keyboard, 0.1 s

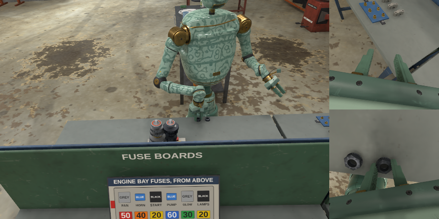R 175 1001 1220, 2 100 1, -93 2 -36, 29. L 737 891 1314, 61 57 -55, -66 -2 -75, 45. Base. Camera 1018, -3 60 80, 100 5 0

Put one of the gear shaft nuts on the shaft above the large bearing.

R> r7 x29
